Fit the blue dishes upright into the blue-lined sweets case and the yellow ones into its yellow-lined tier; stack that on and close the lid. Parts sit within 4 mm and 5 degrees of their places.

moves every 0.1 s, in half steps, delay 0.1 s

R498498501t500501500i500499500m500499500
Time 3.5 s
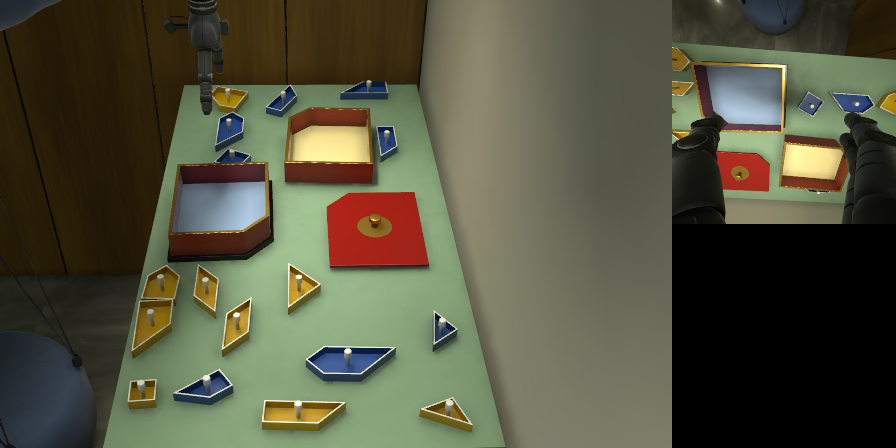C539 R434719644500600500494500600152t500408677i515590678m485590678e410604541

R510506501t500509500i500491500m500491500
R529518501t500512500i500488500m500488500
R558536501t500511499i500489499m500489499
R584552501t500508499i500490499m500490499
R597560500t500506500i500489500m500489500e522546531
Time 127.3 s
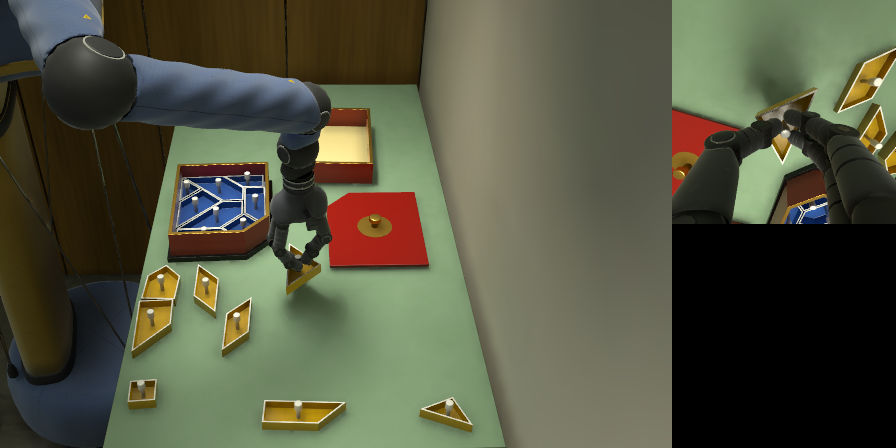C539 R488763551501600500405501469003t500487677i515509677m485516679e421628481

R499476503
hold
hold
R497496521500512500500e513498506
R496496545500528500500e526500512
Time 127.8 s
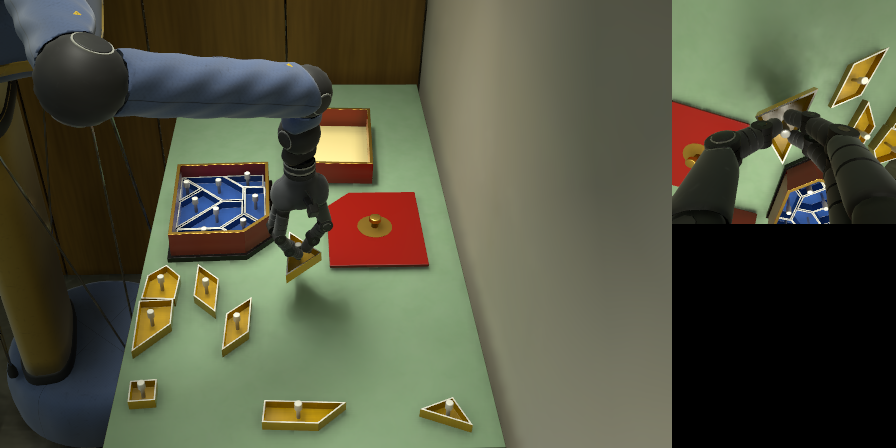C539 R489758551500600500405500469003t500487677i515509677m485516679e420627481

R496496576500544500500e548504524
R493498597500558500500
R495496608502564499500
R493496609502566499500
R493496604502564499500
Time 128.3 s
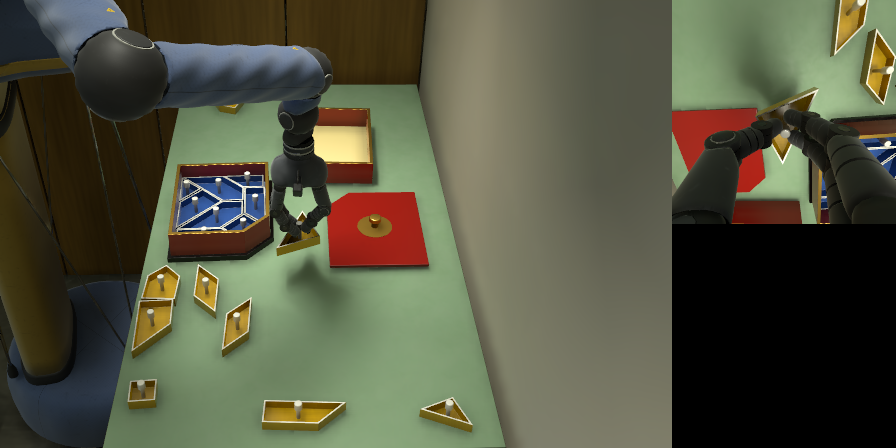C539 R488758571501600501401501512003t500487677i515509677m485516679e433628488

R492496607503566501500e569516549
R492496607503566501500e573510555
R495496608503566501500
R494496606503564501500
R492496607503564501500
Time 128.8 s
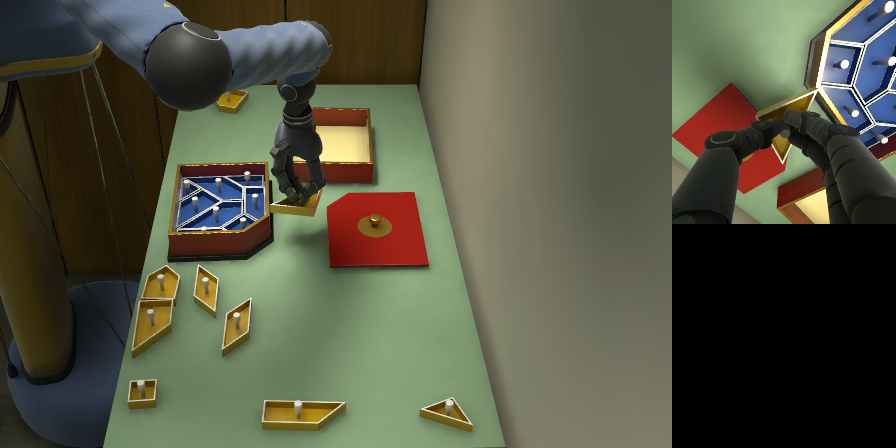C539 R487758599502600502425500566003t500487677i515509677m485516679e453633503

R494496606503564501500
R494496606503566501500e563520574
R493496609504566500500e562516579
R492496607504566500500e558516579
R491498605504564502500e561498589
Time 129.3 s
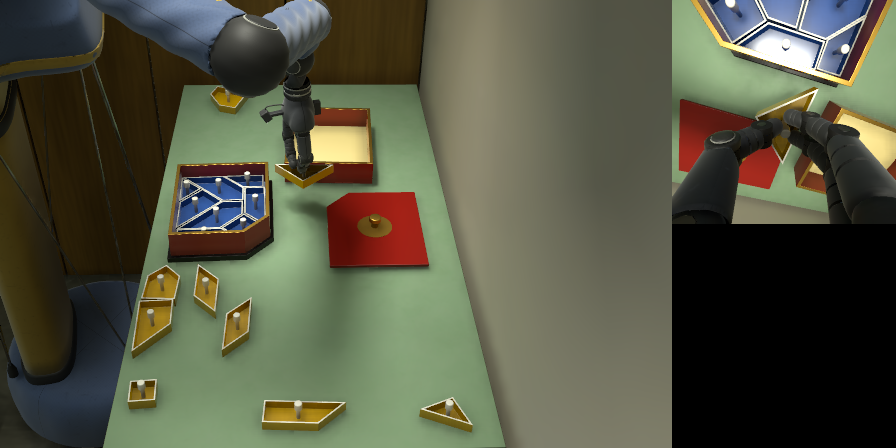C539 R485757628503600503476498597003t500487677i515509677m485516679e472638524

R493496604504564502500e559492593
R497496606506566501500e551500595
R493500601506562501500e547494596
R494508573503544501500e534492573
R497514540503524501500
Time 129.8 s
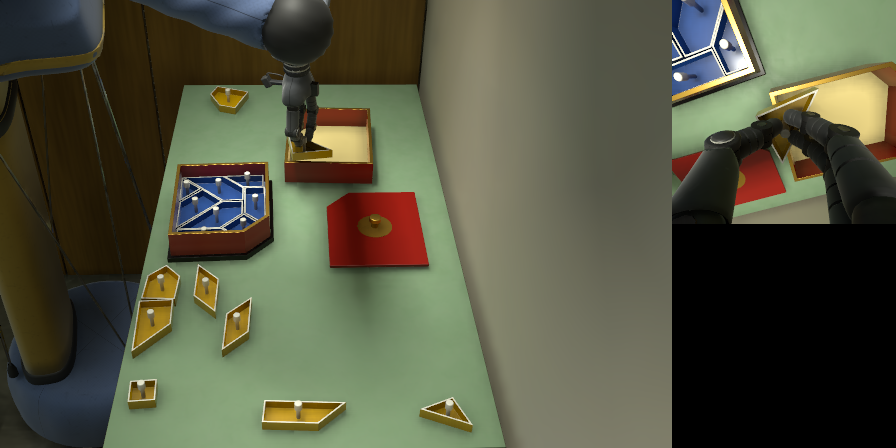C539 R484758656504600504535495594003t500487677i515509677m485516679e487638551

R495512515503512501500
R497502502
hold
hold
R498508504497500499500
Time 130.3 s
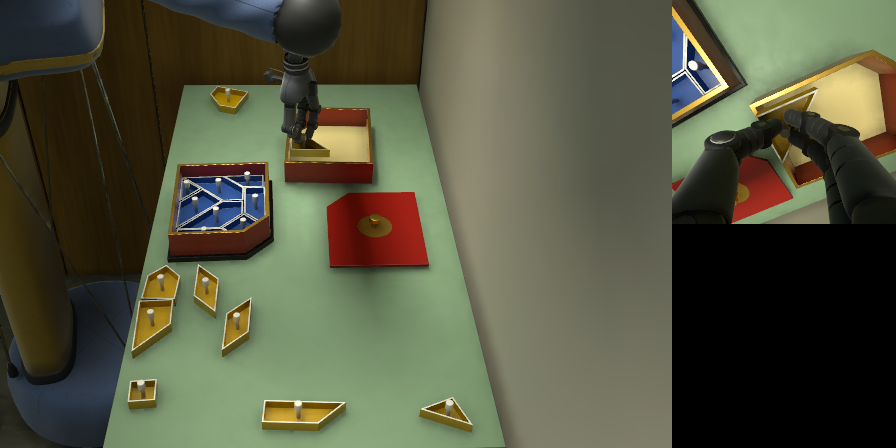C539 R484760661504600505545494589003t500487677i515509677m485516679e490638556

R497520507
R495534503
R493544500
R493540500
R496530500e497518507
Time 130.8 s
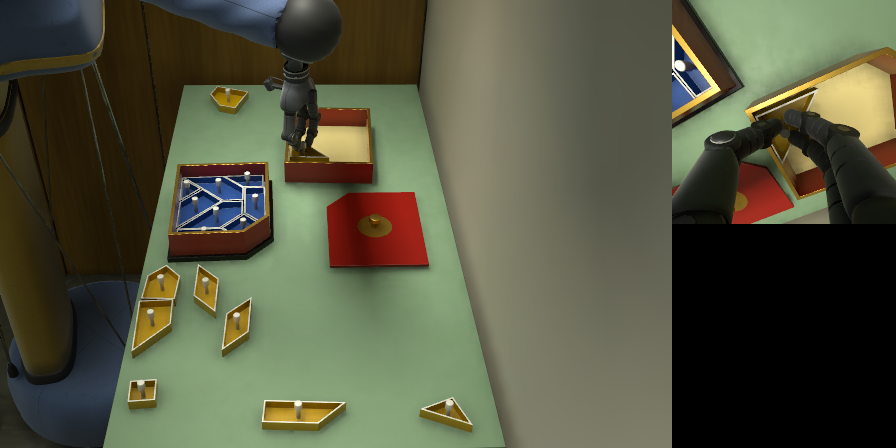C539 R483768661504600504546495589003t500487677i515509677m485516679e489643558

R497526502e498514504
R498524504e497516502
R497518502500500500500
R496510500
R496504500
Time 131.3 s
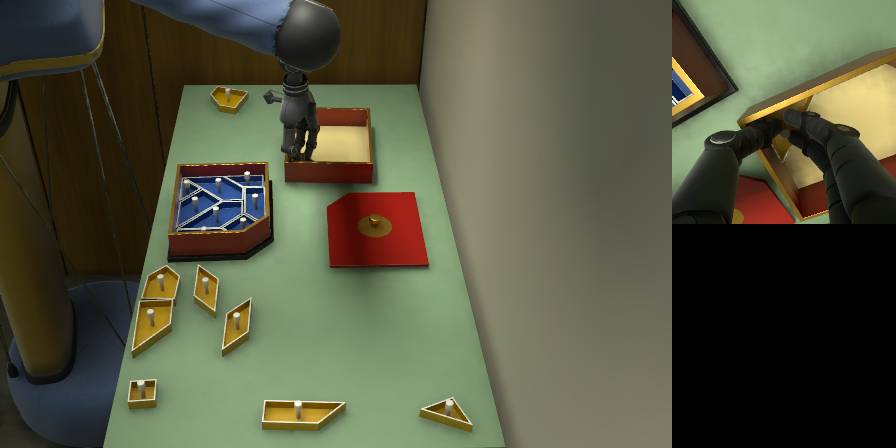C539 R483776661504600504545495589003t500487677i515509677m485516679e489647560

hold
R498498501
R498498501
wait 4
R498500501
hold
hold
R497496502
hold
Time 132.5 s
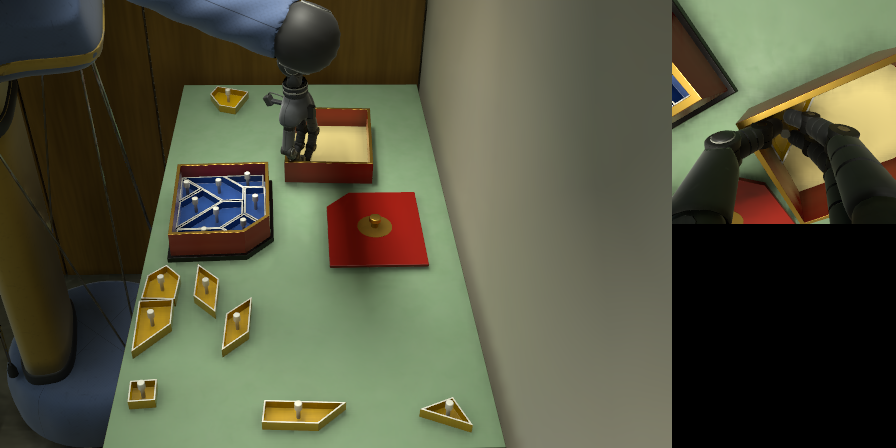C539 R483777661504600504546495589003t500487677i515509677m485516678e489648560

R494496502
R493496500
R493498500
R496500500t500502499m500494498
hold
hold
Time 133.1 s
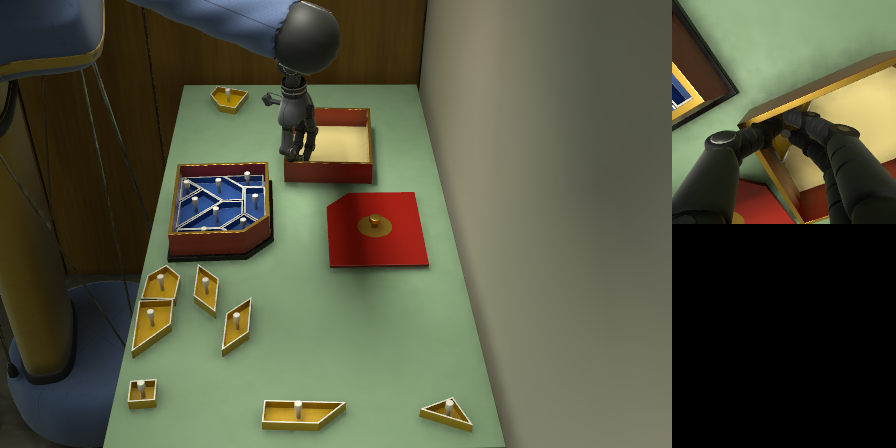C539 R482777661504600504545495589002t500487677i515509677m485516679e489648559

Rt500501500m500497499
Rt500501500m500500501
Rt500499500i500502500m500502500
Rt500497500i500503500m500503500
Rt500495500i500505500m500504499
hold
Rt500495500m500501500
Rm500498500
Rt500495501
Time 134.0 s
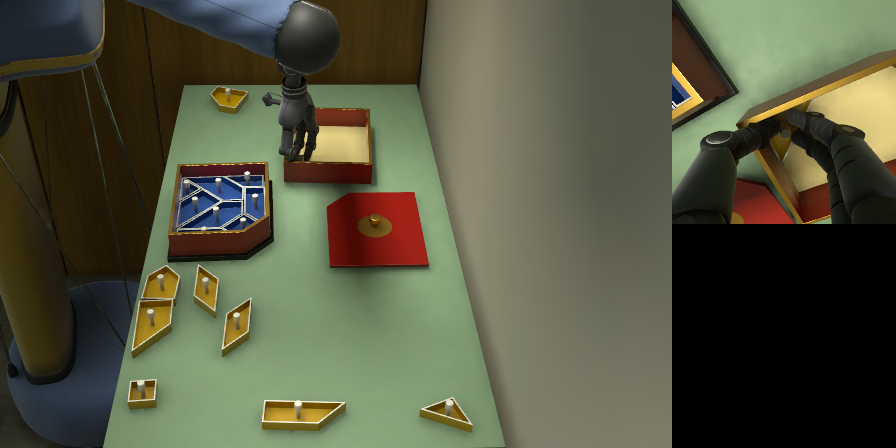C539 R482777661504600504545495589011t500484676i515514677m485520678e489648560

hold
hold
R497486499498502501500
R498474501497498502500t500496501
R505462504495484503500i500502500
R510462505493466504500t500501500
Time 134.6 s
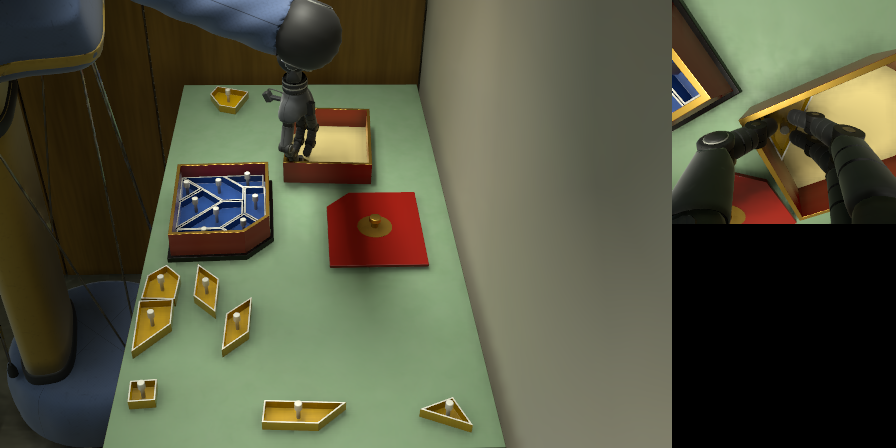C539 R482774661502600502544497590014t500480677i515514677m485518678e490647560

R521472508495440503500i500503501m500499500e512466516
R527488509498420501500e510470515
R533496510500410500500e509474514
R530500507500412500500e507480515
R525512506500432500500e505492511
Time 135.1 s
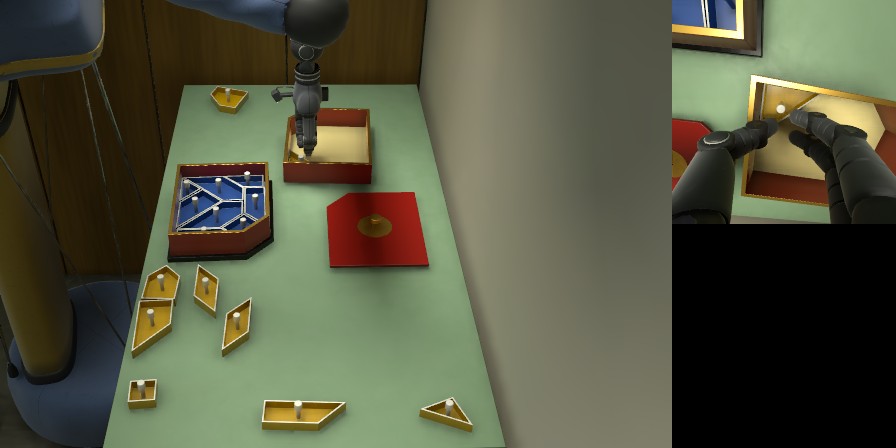C539 R489769663500600500481500598014t500481677i515517678m485518678e493639565

R512526504500454500500
R504534502500478500500
R499534498
R496522493
R493506493
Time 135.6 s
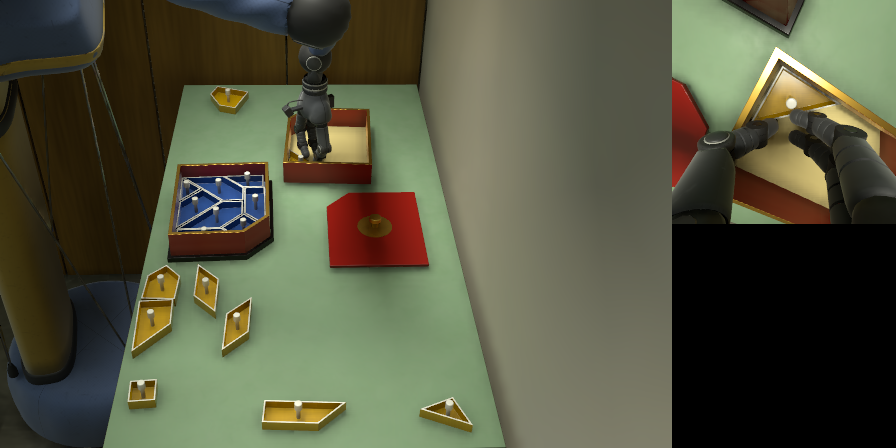C539 R492777663500600500454500589014t500481677i515517678m485517678e493641568

R493500493
R495500496
R496500498
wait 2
R498498504t500498501
R499490506
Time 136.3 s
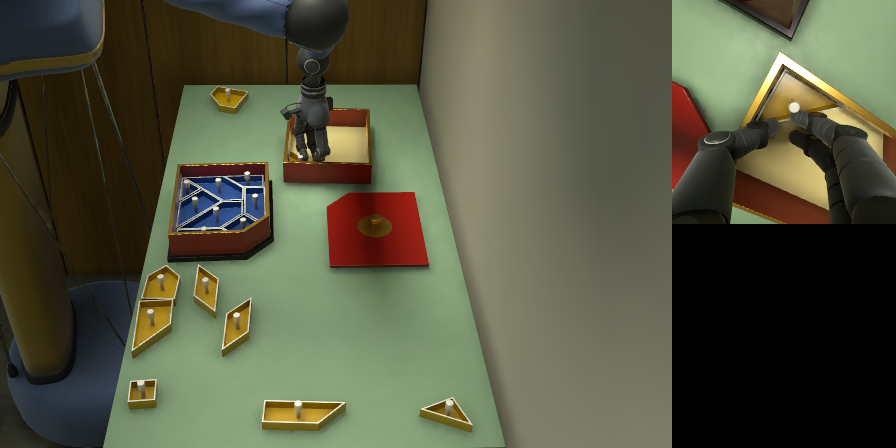C539 R492777661500600500454500589013t500482676i515517678m485517678e493641566

R499462506
R495436496e500460481
R484430463499508498500t500501500e490454454
R467444426500518500500e472468418
R455466396500526500500e454484387
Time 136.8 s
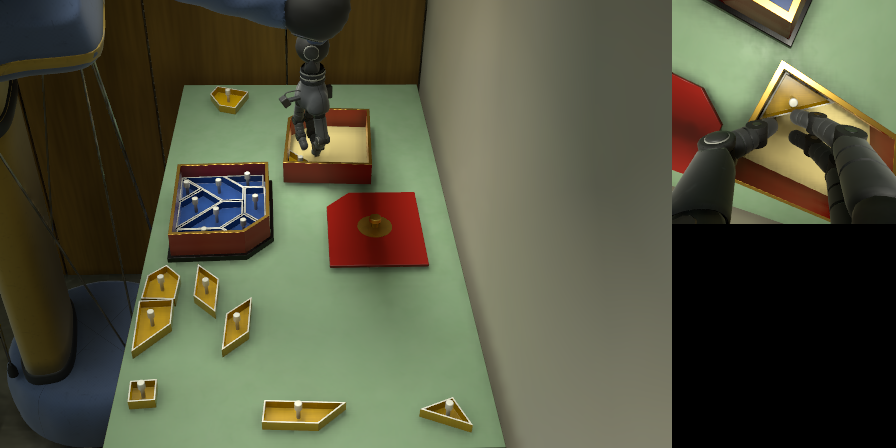C539 R491767659501600500456500590014t500481677i515517678m485517678e492634562

R449488376500530500500e440492372
R445500369498530501500
R445502369499530503500
R446498373499532503500
R446498373498532501500e402492375
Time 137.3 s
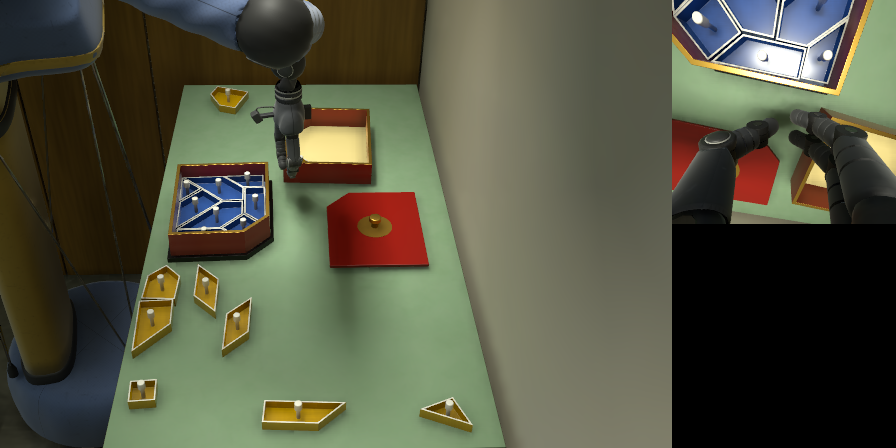C539 R478763627501600500480500598013t500481677i515517678m485517678e476632529

R447498375498530501500e392490379
R447500375500530500500e379490385
R449500378500528500500
R451498382498528501500
R452498384498528501500
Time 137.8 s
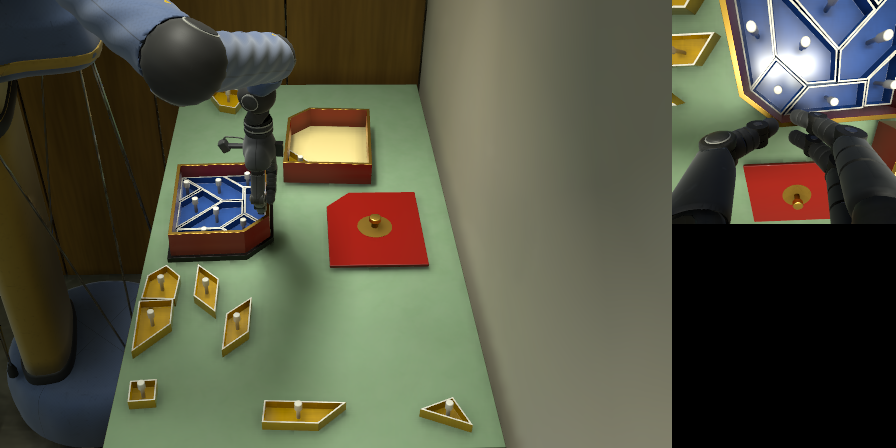C539 R465764592501600501509499600013t500481677i515517678m485517678e446629497

R453498385500528500500
R452500384499528498500
R450500385497528499500
R453498392498526501500
R463498412500522500500
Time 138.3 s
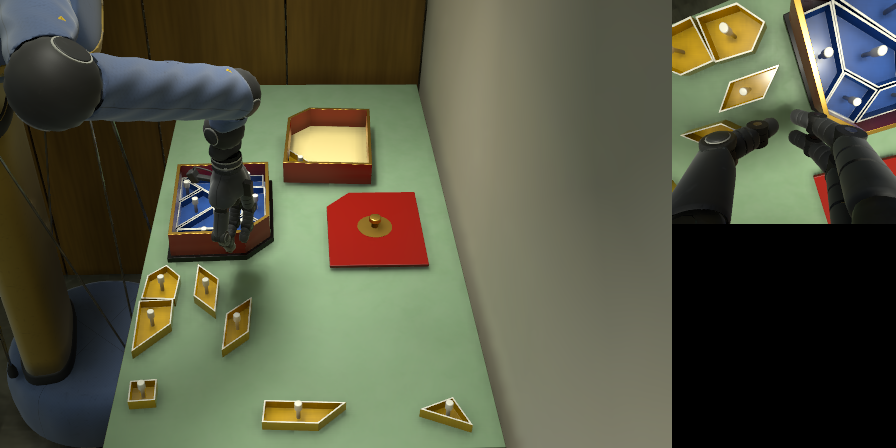C539 R452764560501600500535500594013t500481677i515517678m485517678e408626476

R475498438500516500500
R487498473
hold
hold
hold
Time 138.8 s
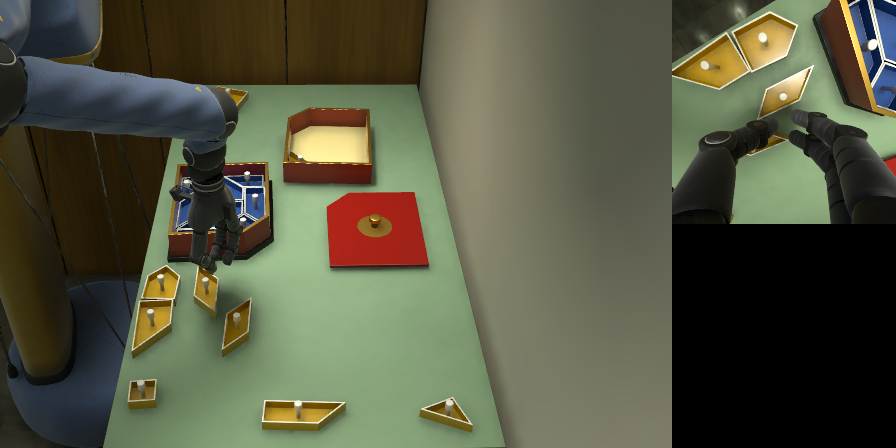C539 R447764546500600501545499589013t500481677i515517678m485517678e391623471

hold
R496496500
hold
hold
R488504508
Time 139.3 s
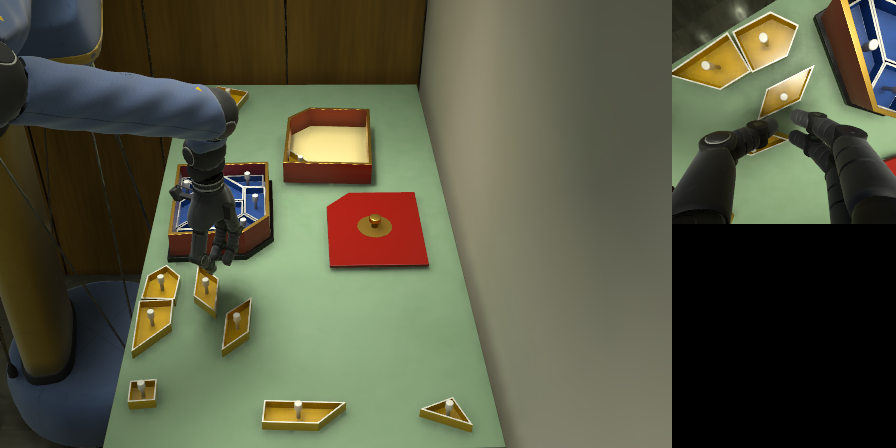C539 R446764546500600500545500589013t500481677i515517678m485517678e391623471

R478516509
R473536510
R475550509500502500500
R483554506
R492546503
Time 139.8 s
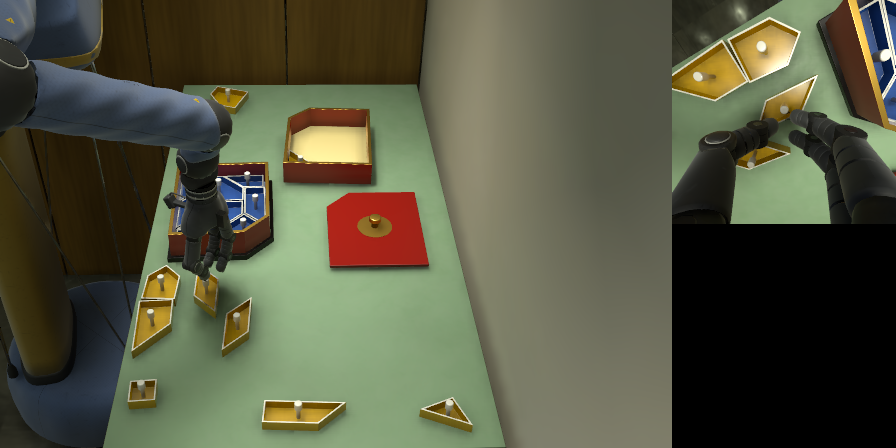C539 R442772548500600500545500589013t500482677i515517678m485517678e394624471

R497528502
R497512502
R498502501
R498500501
hold
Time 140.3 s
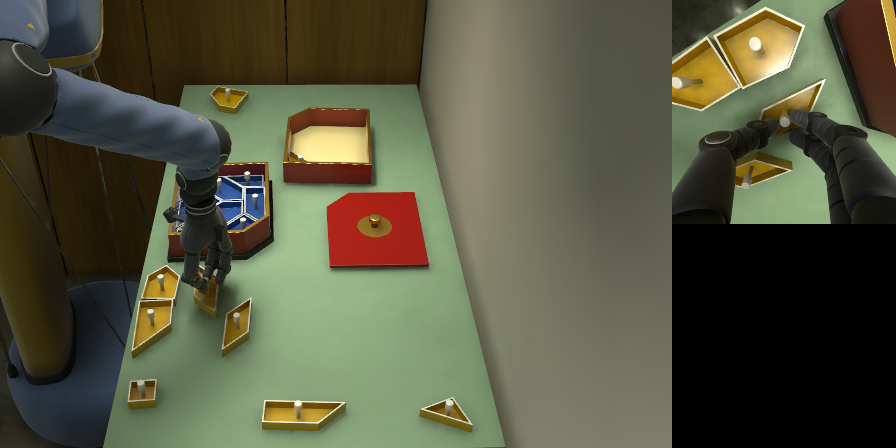C539 R441779548500600500546500589013t500482677i515517678m485517678e399626473

hold
Rt500505500i500496500m500495500
Rt500506500i500495500
Rt500506500i500495500m500494500
Rt500501500i500500499m500494500
Rt500500499i500500499m500494500
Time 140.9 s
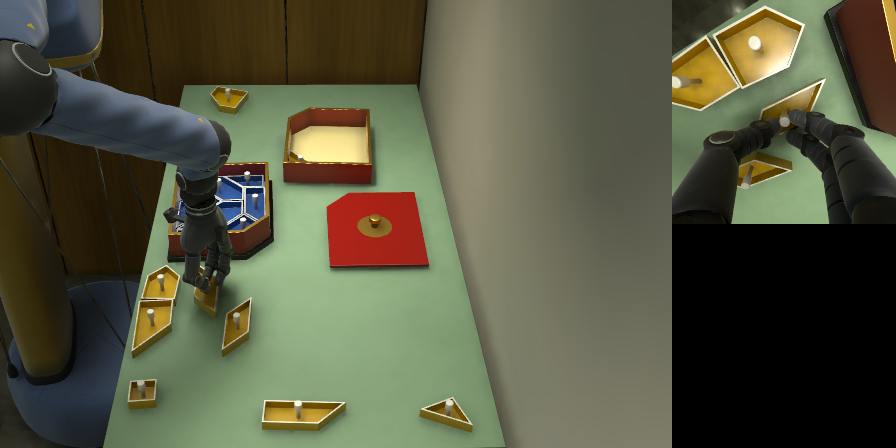C539 R441779548500600500546500589006t500485678i515515679m485513678e399626473

Rt500505498i500496499m500499499
Rt500507498i500494499m500499499
hold
Rt500505498i500494498
hold
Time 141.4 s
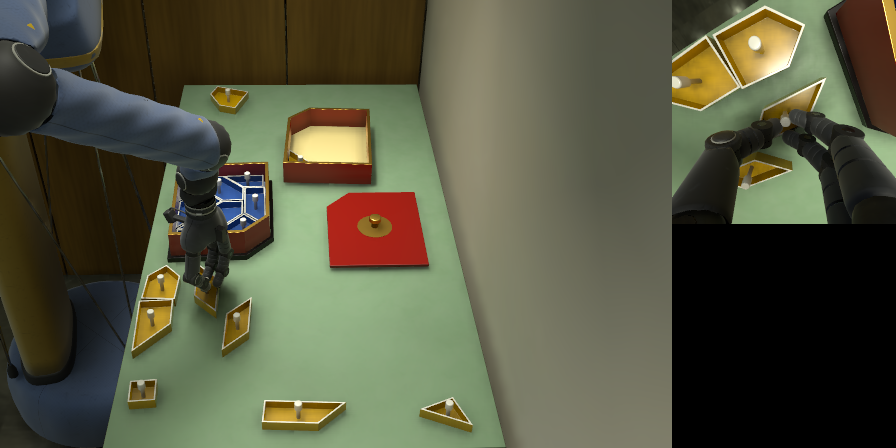C539 R441779548500600500546500589003t500487677i515516679m485509678e399626473

hold
R497494502
R497484502
R498460501
R498434501
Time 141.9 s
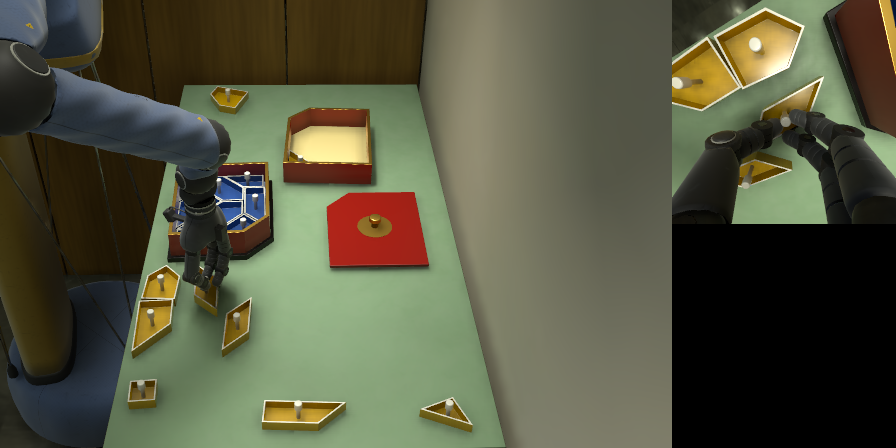C539 R441778548500600500546500589002t500487677i515515679m485509678e398626472

R497418502
R498418501
R498434501
R499454503
R499476503
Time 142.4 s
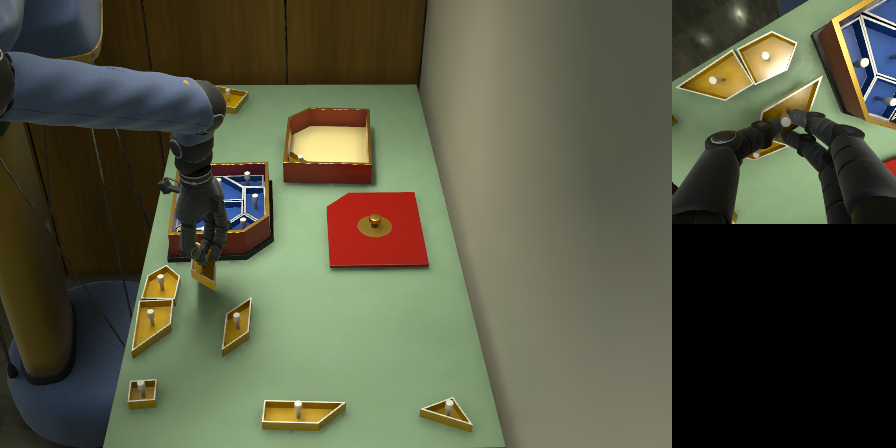C539 R441760548501600501546499589002t500487677i515515679m485508678e387622470

hold
hold
hold
R505496523
R513496551
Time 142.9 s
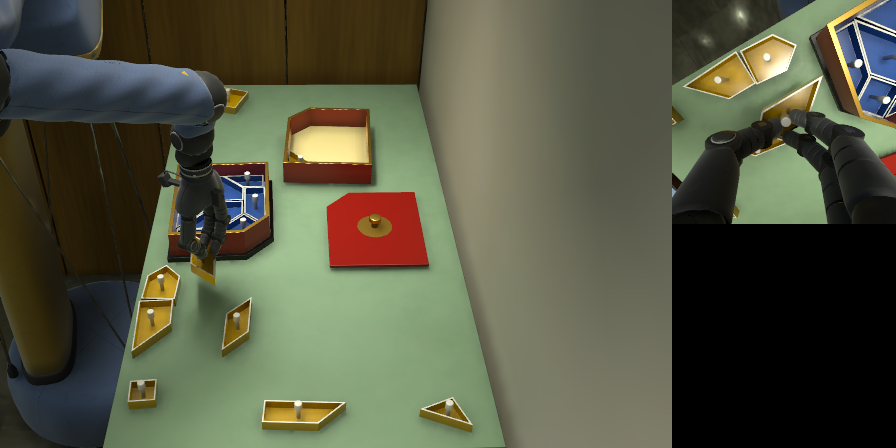C539 R441757548500600500546500589002t500487677i515515679m485508678e386621470

R525498584500502500500
R533498604
R536498617502504499500e634522547
R535496618e635516556
R537494621502504499500
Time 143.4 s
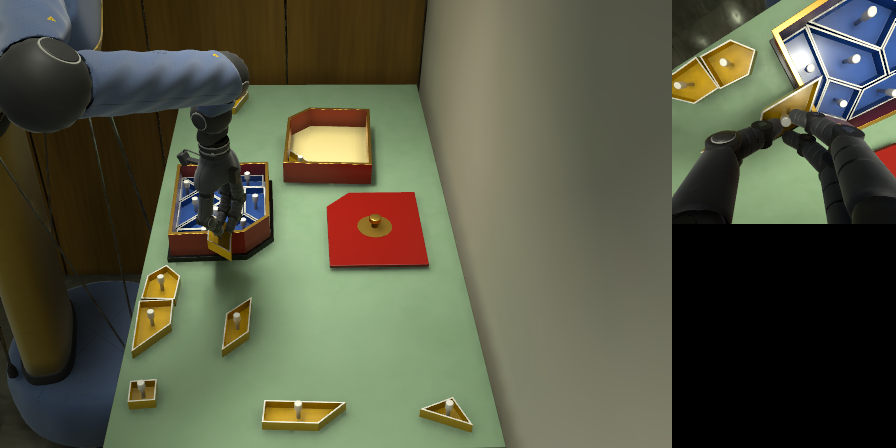C539 R448758569500600501547499588002t500487677i515515679m485508678e412627477

R534496621
R534498616502502499500
R534496616503504498500
R534496616e606512589
R534496616503502501500
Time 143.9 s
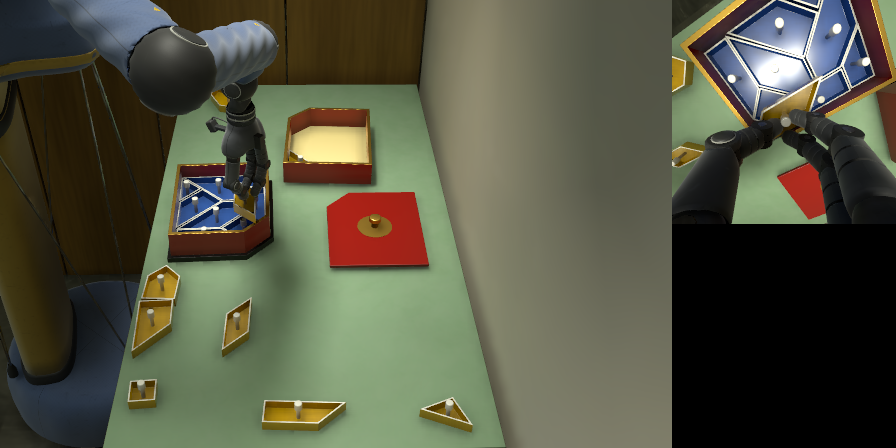C539 R458758601501600502550498586002t500487677i515515679m485508678e449633500

R537496618502502499500
R536496617502504499500
R536496617503504498500e574510598
R534498616e568510599
R535496618503502498500e561510603
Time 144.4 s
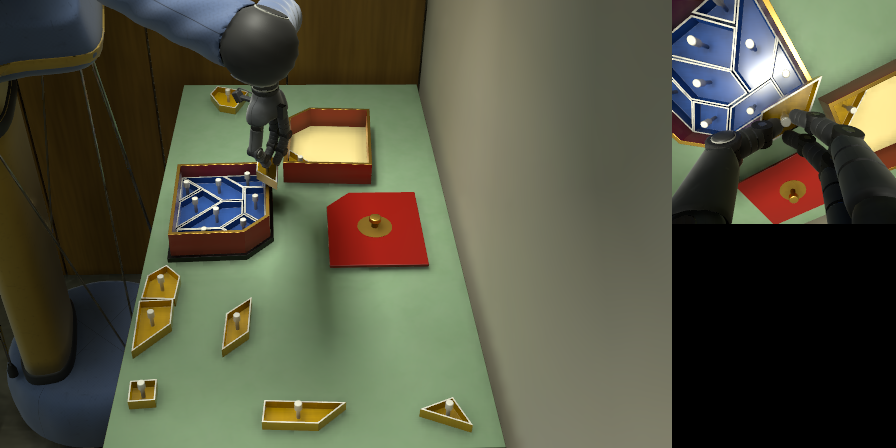C539 R468758632501600504553496585002t500487677i515515679m485508678e475636529

R535496618502504499500e557508604
R536496617502504499500e550506601
R535498615503504498500e540512600
R534496613e535508596
R531498608503502498500
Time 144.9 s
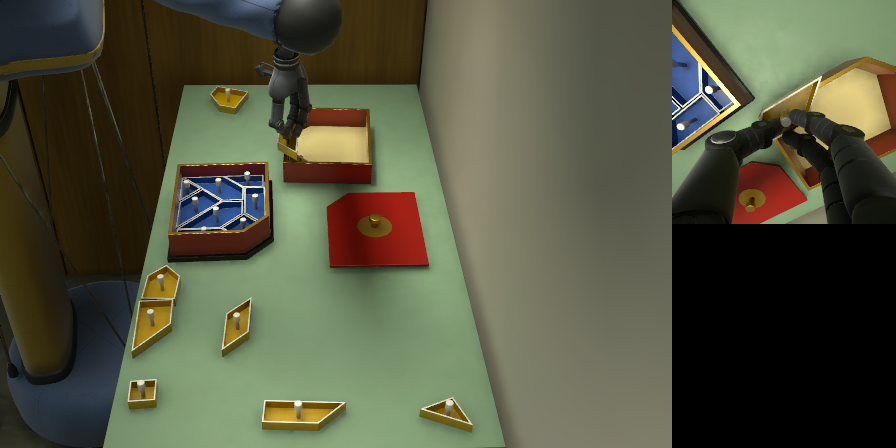C539 R478758663502600505555495583002t500487677i515515679m485508678e491638559

R524504582
R512510549502502499500
R506504520
R499500506
hold
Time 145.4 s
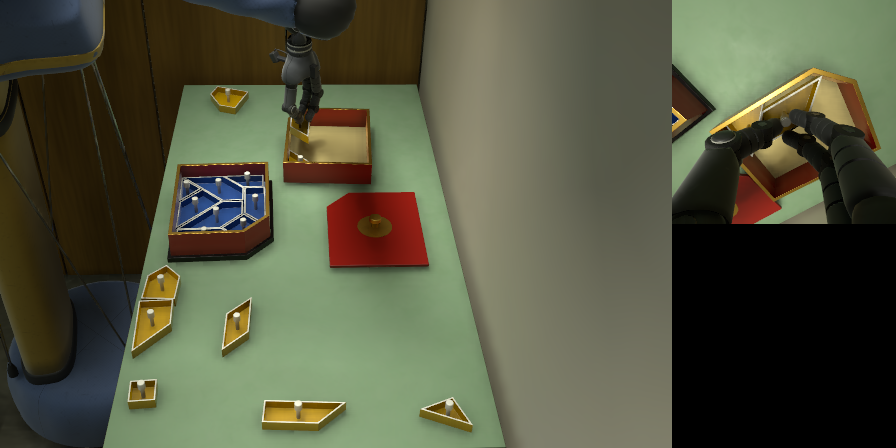C539 R484759682502600506557494582002t500487677i515515679m485508678e495640576

hold
R498508501501500502500
R499520498499500503500
R496536498
R495544503e497524507
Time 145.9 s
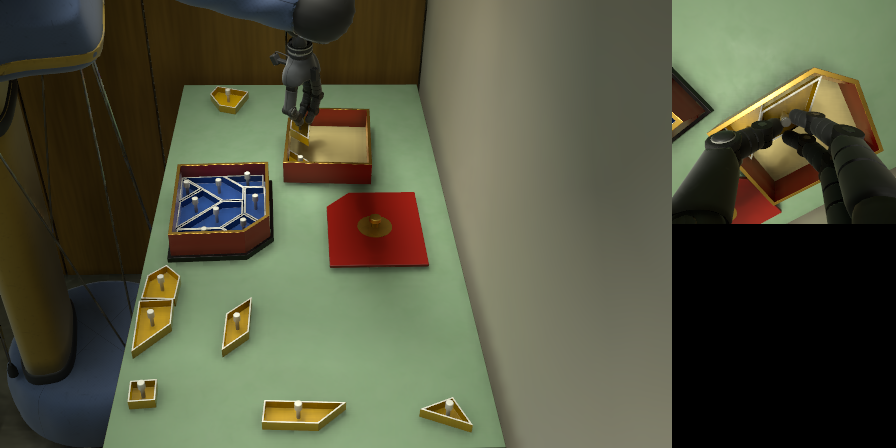C539 R484762681502600506557494582002t500487677i515515679m485508678e495642575

R495542503500500500500e497522507
R495534503e495526503
R496528500e494522499
R497524499e494520499
R497518499e495516496
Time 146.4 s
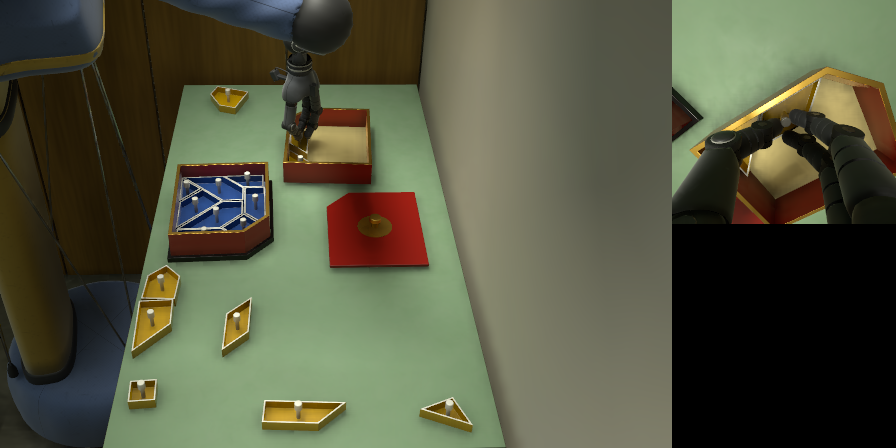C539 R483773682501600506557495582002t500487677i515515679m485508678e494648577

R494512499
R497504499
hold
R498498501
hold
